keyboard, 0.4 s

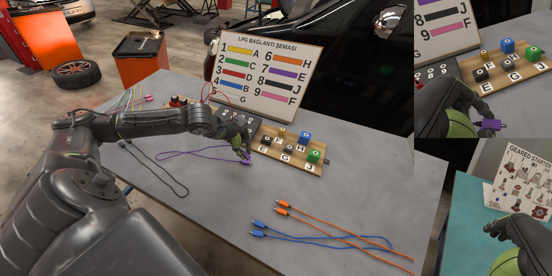R 608 340 12, -11 98 14, 78 -1 62, 96, tips 15 -12 123, 21 106 124, 4 106 125, -13 107 122, -28 104 102. L 122 465 394, 38 89 -24, -54 0 -84, 2, tips 14 -32 124, 22 -54 125, 7 -45 63, -10 -43 56, -22 -42 51. Base. Head 42 45. Camera 1376, 0 71 70, 100 0 0

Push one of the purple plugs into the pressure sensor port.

L> d20 r15 w11 i8 e9 j10 x2 thumb 0 9 4 index -1 -9 5 middle 0 0 -1
